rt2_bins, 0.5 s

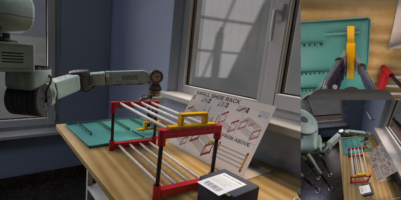R 812 118 859, 0 0 -100, -7 -100 0, 17. Base. Camera 94 -875 1200, 57 81 -18, 82 -56 7

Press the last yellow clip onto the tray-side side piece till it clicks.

0 83 104 192 128 129 125 255 128 128 128
